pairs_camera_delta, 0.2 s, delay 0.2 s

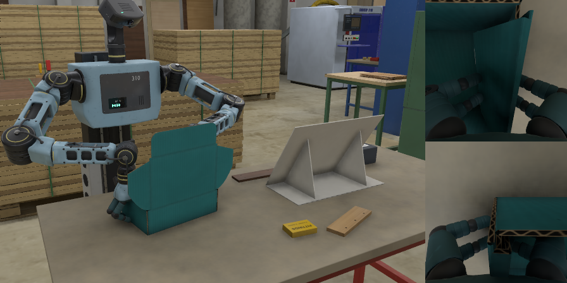R -259 250 1245, -1 97 26, 79 -15 60, 10, tips 19 -13 109, 19 13 109, -19 13 109, -19 -13 109. L -48 189 1354, -2 96 27, 78 -15 61, 39, tips 19 28 112, 19 -27 112, -19 -28 112, -19 28 112. Base. Camera 1388, 0 -96 -28

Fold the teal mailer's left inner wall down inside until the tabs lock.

R: position x=-2 y=+14 z=+3 rotation rx=-0.2 ry=+0.0 rz=+1.1 grip=-4 thumb thumb_x=+0 thumb_y=+0 thumb_z=+0 index index_x=+0 index_y=-4 index_z=-2 middle middle_x=+0 middle_y=-3 middle_z=-3 ring ring_x=+0 ring_y=-1 ring_z=+1 | L: position x=+8 y=+19 z=+11 rotation rx=+0.4 ry=+0.1 rz=-0.4 grip=-1 thumb thumb_x=+0 thumb_y=+0 thumb_z=-1 index index_x=+0 index_y=-5 index_z=+0 middle middle_x=+0 middle_y=-1 middle_z=-1 ring ring_x=+0 ring_y=+0 ring_z=-1 | base forward=+0 left=+0 turn_left=+0.0
